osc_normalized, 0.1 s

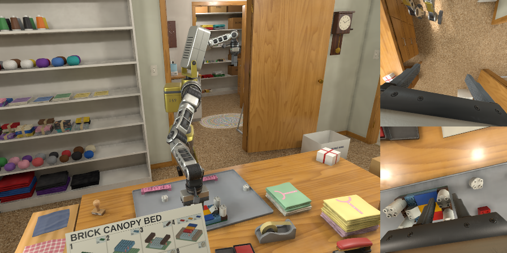R 43 -738 70, 0 0 -100, -95 -30 0, 42. L 385 337 568, 0 0 -100, 0 100 0, 110. Base. Camera 48 -1600 795, -1 94 -35, 100 -1 -4

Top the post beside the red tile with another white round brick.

[0.000, 0.000, 0.050, 0.000, 0.000, 0.000, 0.25, 0.000, 0.000, 0.000, 0.000, 0.000, 0.000, -1.00, 0.000, 0.000, 0.000]
